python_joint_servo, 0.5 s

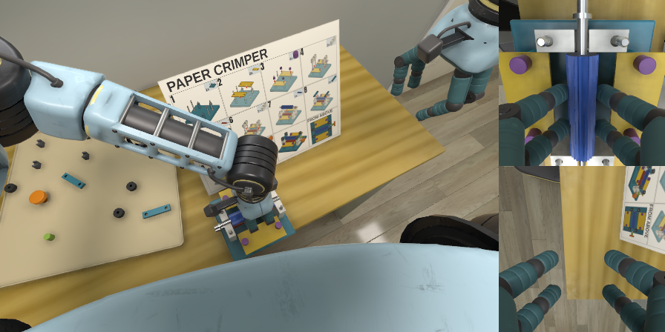R joints 101 91 -76 130 106 -109 28, 323 -343 305, 0 0 -100, 97 24 0, 40, tips 19 -28 131, 19 28 131, -19 28 131, -19 -28 132. L joints 94 1 -114 113 -96 66 125, 265 -55 74, 0 0 -100, 98 22 0, 21, tips 19 19 131, 19 -19 131, -19 -18 131, -19 19 131. Torso joints 762. Base. Head -13 63. Camera 114 -16 601, 44 -10 -89, -22 -98 0
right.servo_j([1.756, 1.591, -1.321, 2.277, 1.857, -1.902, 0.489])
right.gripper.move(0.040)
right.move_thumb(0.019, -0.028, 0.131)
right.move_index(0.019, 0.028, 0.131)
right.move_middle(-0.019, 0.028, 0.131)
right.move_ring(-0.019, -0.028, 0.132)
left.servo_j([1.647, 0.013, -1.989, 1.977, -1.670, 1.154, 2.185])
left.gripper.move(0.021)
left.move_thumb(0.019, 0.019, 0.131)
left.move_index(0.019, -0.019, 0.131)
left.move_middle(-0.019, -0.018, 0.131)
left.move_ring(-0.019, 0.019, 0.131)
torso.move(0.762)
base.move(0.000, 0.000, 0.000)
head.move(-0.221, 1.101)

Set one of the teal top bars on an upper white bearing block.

right.servo_j([1.755, 1.591, -1.322, 2.277, 1.856, -1.901, 0.489])
left.servo_j([1.652, 0.015, -1.985, 1.980, -1.664, 1.156, 2.184])
left.gripper.move(0.030)
left.move_thumb(0.019, 0.023, 0.131)
left.move_index(0.019, -0.023, 0.131)
left.move_middle(-0.019, -0.023, 0.131)
left.move_ring(-0.019, 0.023, 0.131)
